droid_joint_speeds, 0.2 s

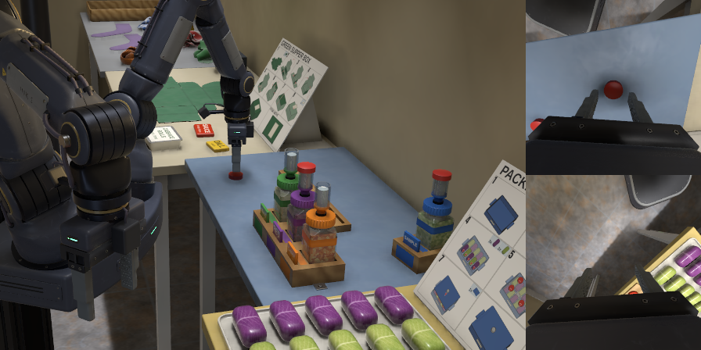R joints 37 8 2 86 -17 75 -18, 353 -502 237, 0 0 -100, 24 97 0, 76. L joints 0 21 -62 121 15 32 -50, 247 464 42, 0 0 -100, -31 95 0, 53. Torso joints 502. Base. Camera 727 -1217 742, -22 90 -39, 97 25 3

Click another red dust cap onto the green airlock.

[0.00, 0.00, 0.00, 0.00, 0.00, 0.00, 0.00, 0.31, 0.29, 0.13, 0.26, 0.01, 0.18, -0.15, -0.16, 0.52, 0.000, 0.000, 0.000, 0.00]
